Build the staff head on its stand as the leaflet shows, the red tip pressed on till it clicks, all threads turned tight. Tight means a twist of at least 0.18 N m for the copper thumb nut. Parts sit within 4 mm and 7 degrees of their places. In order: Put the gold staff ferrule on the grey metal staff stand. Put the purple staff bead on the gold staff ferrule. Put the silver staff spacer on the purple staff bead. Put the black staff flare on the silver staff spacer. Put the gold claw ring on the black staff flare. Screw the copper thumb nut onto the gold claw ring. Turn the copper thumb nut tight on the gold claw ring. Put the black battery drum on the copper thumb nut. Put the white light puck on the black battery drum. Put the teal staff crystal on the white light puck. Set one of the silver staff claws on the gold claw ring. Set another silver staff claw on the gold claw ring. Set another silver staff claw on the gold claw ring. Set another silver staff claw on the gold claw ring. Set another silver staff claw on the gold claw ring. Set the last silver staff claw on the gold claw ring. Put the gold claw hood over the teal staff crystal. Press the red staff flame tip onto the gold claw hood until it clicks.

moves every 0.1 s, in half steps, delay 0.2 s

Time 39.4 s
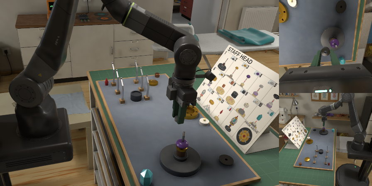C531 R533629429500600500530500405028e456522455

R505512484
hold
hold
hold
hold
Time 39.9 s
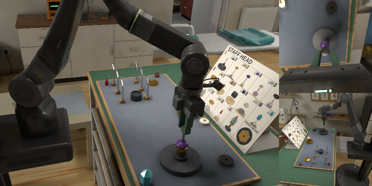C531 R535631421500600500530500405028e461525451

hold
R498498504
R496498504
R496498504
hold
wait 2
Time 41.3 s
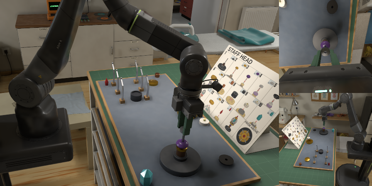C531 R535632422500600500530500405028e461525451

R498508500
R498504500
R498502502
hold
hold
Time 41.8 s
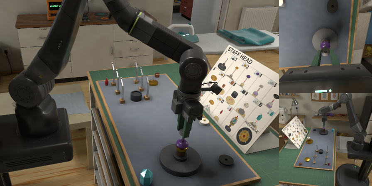C531 R535635422500600500530500405028e463526451

hold
R496514500
R496530500
R498536502
R498532502500500500514
R498518502
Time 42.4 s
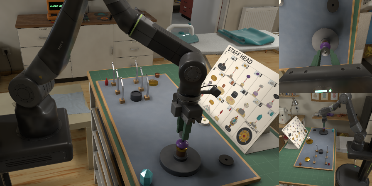C531 R535639422500600500530500405028e465527450

hold
hold
hold
hold
hold
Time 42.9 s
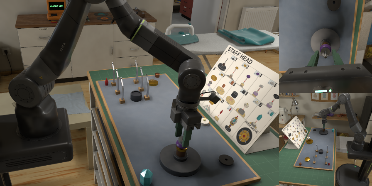C531 R535643422500600500530500405042e466528450

hold
R498480500
R498460500
R502438500
R512432503
R528450503
R544480504500500500532
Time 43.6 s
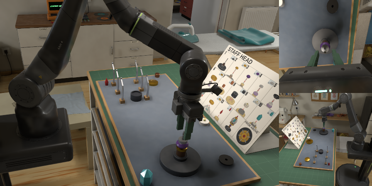C531 R537631422500600500530500405042e462525451

R562514503
R574540504
R578558504
R580562504
R578562504
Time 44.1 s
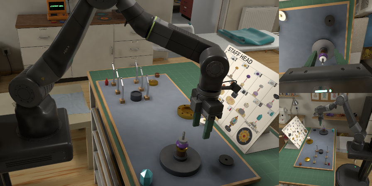C531 R551635422500600500530500405066e472532450

R576564504
R572564504
R562560503
R540548504
R520536503
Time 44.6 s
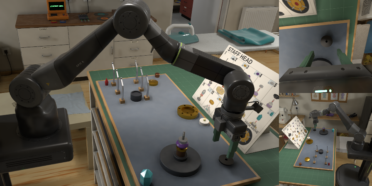C531 R574654423499600500530500405074e494555449

R508518502
hold
hold
hold
R496510500
R496524500
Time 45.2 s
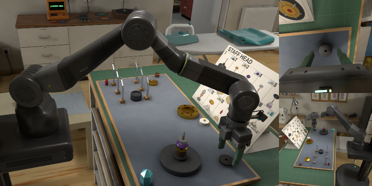C531 R577659423500600500530500405074e497560449

R496528500
R496522500
R496512500
hold
R498498502
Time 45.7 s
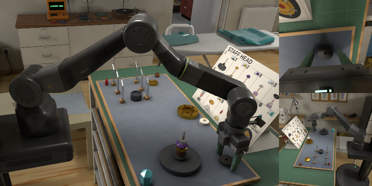C531 R576665423500600500530500405074e498562449

R498498502500500500460
R498498502500500500460
R498498502500500500460
hold
R498496502500500500460
R498496500500500500490
R498498500500500500490
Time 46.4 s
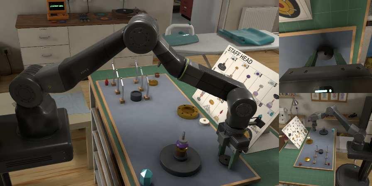C531 R576665423500600500530500405048e498562449

R498498500500500500490
R498498502
hold
hold
hold
hold
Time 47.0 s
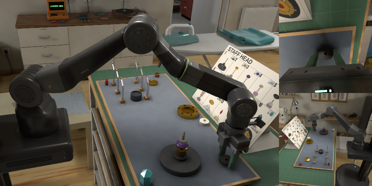C531 R576665423500600500530500405048e498563449

R496478502
R496452502
R498424500
R496406500
R480396501
R462398500
R434416499
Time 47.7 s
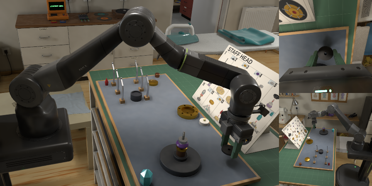C531 R576648423500600500530500405048e492553450

R412436497
R398454499
R392468498
R394482498
R402490499
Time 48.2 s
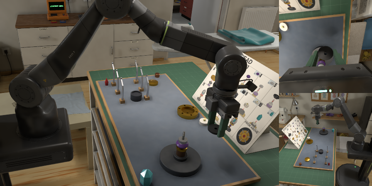C531 R558631423500600500530500405048e477536450

R428502500
R456512500
R480512501
hold
hold
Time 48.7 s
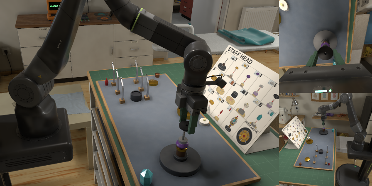C531 R536630422500600500530500405048e462525451

hold
hold
R498502500
R498506500
R496508502
R496510502
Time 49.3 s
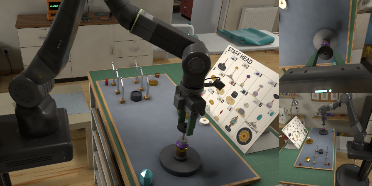C531 R536631422500600500530500405048e462525451

R496510502
R498510500
R498506500
hold
hold
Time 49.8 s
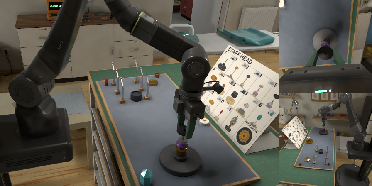C531 R536634422500600500530500405048e463526451

hold
R498510502
R498522502
R496526502
R496522502500500498514
hold
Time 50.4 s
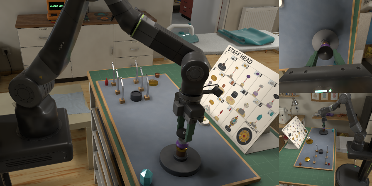C531 R536638422500600500530500405048e465527450

R498502500500500500500
hold
hold
hold
hold
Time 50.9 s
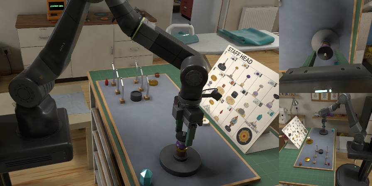C531 R536640422500600500530500405062e466528450

hold
R498480502
R498460506
R501444518
R504442532500502500540
R511464555500502500540
R516492575500502500540
R519518587500502500540
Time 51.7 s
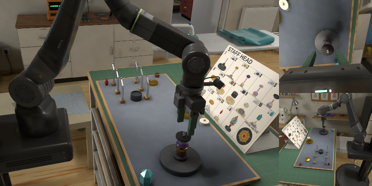C531 R537629427500600500529500404062e461524454

R519532593500502500540
R519540595500502500530
R519540593
R521540593502502498500
R521540593502504498500
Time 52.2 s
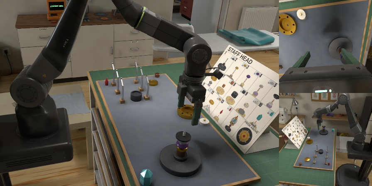C531 R543635448500600500528500404102e465527462

R519540593
R521540593500502500500
R521540593500502500500
R519540593
R517540587502502498500
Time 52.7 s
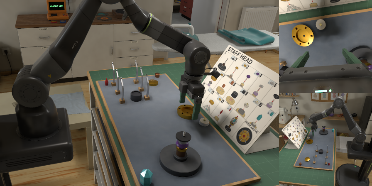C531 R550647476500600500525500403109e475536477

R518538577502504498500
R513532557
R506526534
R501514514500500500500
hold
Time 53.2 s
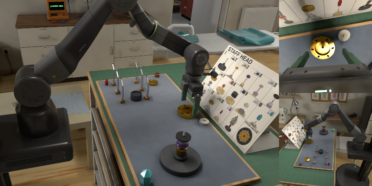C531 R555657495500600500523500403109e481544487

R498498500
hold
R498500500
R498512498
R498524498
R498528498
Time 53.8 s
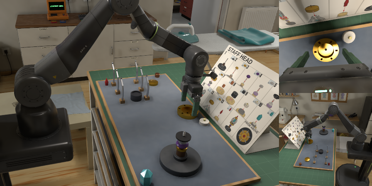C531 R555658497500600500523500403109e481544487

R498524498
R498512500
R498502500
hold
R498498498500500500460
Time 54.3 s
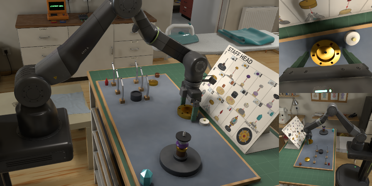C531 R555664496500600500523500403109e483547488

R498500500500500500460
R498500500500500500460
hold
R498498500500500500460
R498498500500500500490
R500498500500500498490
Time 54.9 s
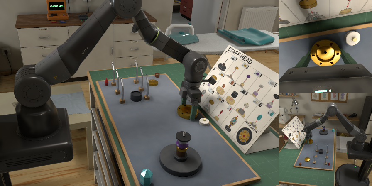C531 R555665496500600500523500403091e483547488

R500498498500500498490
hold
R498498500
R498498500
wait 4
R498498498
hold
hold
R500498498
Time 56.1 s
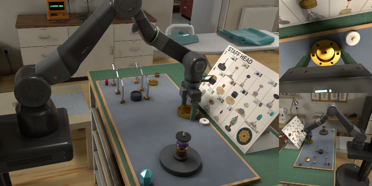C531 R555665496500600500523500403091e483547488

hold
R498494498
R496480498
R496460494
R493440476500504500500
R488428455500506500500
